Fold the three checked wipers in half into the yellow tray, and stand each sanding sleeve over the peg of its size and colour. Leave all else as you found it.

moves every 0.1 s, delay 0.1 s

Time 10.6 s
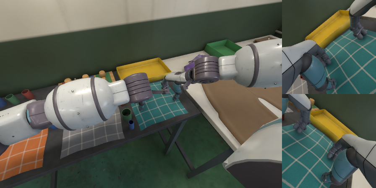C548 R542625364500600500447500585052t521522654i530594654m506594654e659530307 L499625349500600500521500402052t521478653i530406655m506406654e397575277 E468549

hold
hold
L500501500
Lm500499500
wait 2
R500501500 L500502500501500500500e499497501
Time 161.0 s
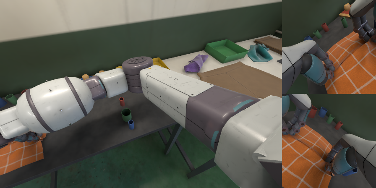C548 R389625303500600500447500585000t522551653i529571653m505563656e500574342 L345625287500600501521501402000t523453652i534439653m507441654e355546149 E468549

R499495500 L499497500
R500493501 L499494500
R500491500 L499491500
R500490500 L500490500t502475490
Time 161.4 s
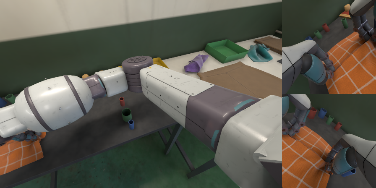C548 R389623303500600500447500585000t522552653i530571653m505563656e500573343 L345623287500600500521500402000t523452652i534440653m507441653e355545148 E468549

R500490500 L500490500
R500490500 L500491500
R500490500 L499491500
R500491500e498492502 L500491500
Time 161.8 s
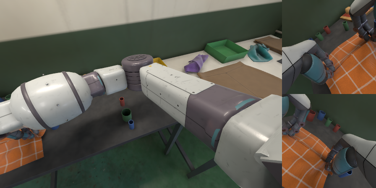C548 R389618303500600500447500585000t522552653i530571653m505563656e499572343 L345618287500600501521501402000t523451652i534439653m507441653e355544148 E468549

R500492500 L500492500
R500492500 L500493500
R500494500 L500494500
R500496500 L500495500
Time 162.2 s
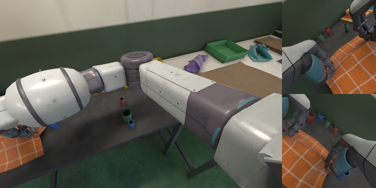C548 R389615303500600500447500585000t522552653i530571653m505563656e499569344 L345615287500600500521500402000t523451652i534439653m507441653e355543147 E468549

R500498500
R500499500
hold
hold
R500492500 L499492500
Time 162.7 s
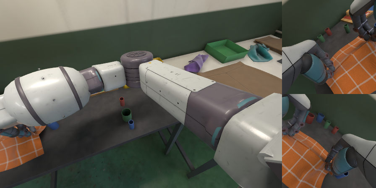C548 R389614303500600500447500585000t522552653i530571653m505563656e499569344 L345614287500600500521500402000t523451652i534439653m507441653e355543147 E468549

R499483499 L498484500
R498475499501500500500 L498475499
R499471499e494483502 L498471498501500500500
R499466499e494473504 L498466499
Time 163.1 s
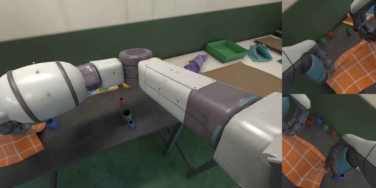C548 R388605302500600501447499585000t522552653i530571653m505563656e497564344 L345605287500600501521501402000t523451652i534439653m507441653e356541146 E468549

R499464500e495461506 L499464500
R500463501501500501500e497456507 L500463501
R502463502e500453507 L501463501501500500500
R505464504501500500500e505454508 L505465503
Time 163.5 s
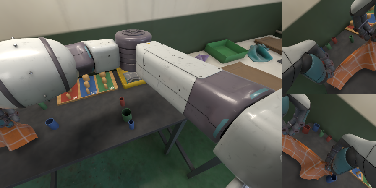C548 R388589302499600502447498585000t522552653i530571653m505563656e496547347 L345589287500600502521502402000t523451652i534439653m507441653e356539145 E468549

R509465506e509453508 L508465506501500501500
R517474511501500500500e518466511 L517475512501500501500
R525482517501500501500e527482514 L525483516501500500500
R530490520501500501500e533493516 L530490519501500500500
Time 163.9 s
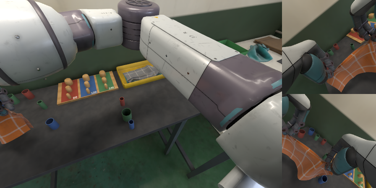C548 R395578307498600504447495585000t522552653i530571653m505563656e503532352 L352578291499600504521504402000t523451652i534439653m507441653e355538149 E468549

R532494521 L531494520
R532496520501500500500 L531497519501500500500e494500520
R531498519501500500500 L531498519502501500500
R531498519501500500500 L531498519
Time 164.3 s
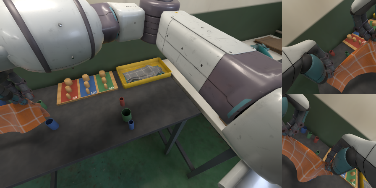C548 R408575316496600506447493585000t522552653i530571653m505563656e518532358 L365576300499600506521506402000t523451652i534439653m507441653e352538157 E468549

R532500520501500500500e538498511 L532500519501500500500
R532500520501500500500 L532500520502500500500
R532500520501500500500 L532500520
R532500519501500500500 L531500519502500501500
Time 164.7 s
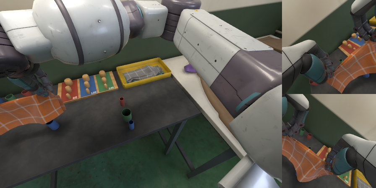C548 R422575324495600507447491585000t522552653i530571653m505563656e534532362 L378576309499600508521509403000t523451652i534439653m507441653e349541169 E468549

R532500520502500500500e541499506 L531500519e496502529
R532500520502500501500e542498504 L531501519502500500500e497501529
R532500520e544499503 L532500519
R532500519501500500500 L532500519501500500500
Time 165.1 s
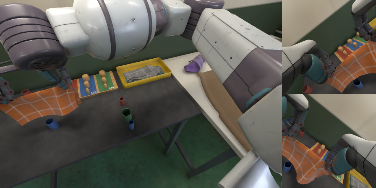C548 R435575333494599510447489584000t522552653i530571653m505563656e552532364 L392575317498599511521511403000t523451652i534439653m507441653e348542182 E468549

R532500519501500500500 L531500519502500501500
R532501520501500501500 L531501519
R532500520501500501500e546500496 L531500519
R532500520501500501500e544504494 L531500520502501500500
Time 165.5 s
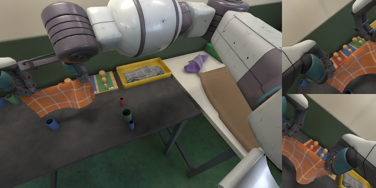C548 R449576341493599511447487584000t522552653i530571653m505563656e571533364 L405576326498599513521513403000t523451652i534439653m507441653e349544197 E468549

R532499520502500501500e542510492 L531500520
R531500520e544509491 L531501519502500501500
R531500520501500500500e544503489 L531500520e507501538
R532500520501500501500e544501487 L531501520501500500500e509501537
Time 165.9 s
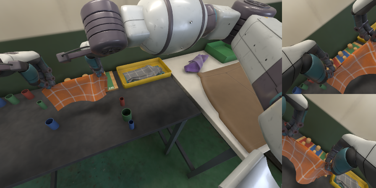C548 R462575350492599513447484584000t522552653i530571653m505563656e589536360 L419576335497599515520516403000t523451652i534439653m507441653e351545213 E468549

R532500521e544500485 L531499520502500500500e510501536
R532501521501500501500e543501483 L531500520502500501500e511503536
R531500521502500501500e542501482 L531500520502500501500e513503537
R531500521e540500480 L530500521e514503537
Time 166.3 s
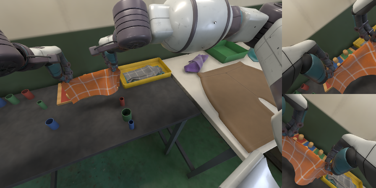C548 R476575359490598516448482583000t522552653i530571653m505563656e608537353 L432576344496598518520518404000t523451652i534439653m507441653e355546229 E468549

R531500522501500501500e539500479 L530500521502500500500e515502535
R530500522502501501500e537500479 L530500521502500500500
R530500522502501501500e536501478 L530500521502500501500
R530500523502500501500e536500476 L529500522503500501500
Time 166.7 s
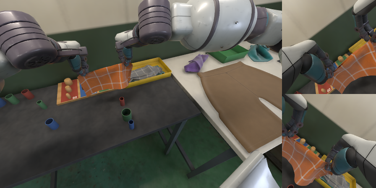C548 R489575369490598518448479583000t522552653i530571653m505563656e624536344 L445575353496598520521520404000t523451652i534439653m507441653e362547244 E468549

R530500523502500502500e533499475 L529500523503500501500
R530502523502500502500e531499475 L529502523503501501500
R529502524503500502500e529500475 L529502523503501500500
R528501525503500502500 L528502523504500500500
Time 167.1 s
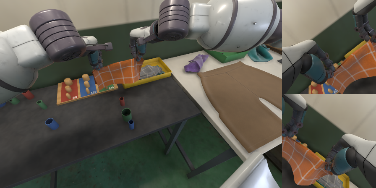C548 R501576379487597521449475582000t522552653i530570652m505563656e637536334 L457576363495597524520524405000t523451652i534439653m507441653e371548258 E468549

R528502525503500502500 L528502523504500501500
R528503524 L527504524503500501500
R528502525502500502500 L527502525503500501500e523502526
R528503526503500502500 L527503525503500500500e523500524
